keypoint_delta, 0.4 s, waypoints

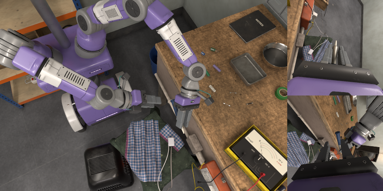R 10 762 298, 79 60 14, 60 -80 3, 36. L 121 812 221, -16 67 -73, -80 -52 -29, 22. Camera 943, -4 92 40, 100 4 0

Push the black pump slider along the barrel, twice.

R481484495499500502499500501 L567519518563524510531493499
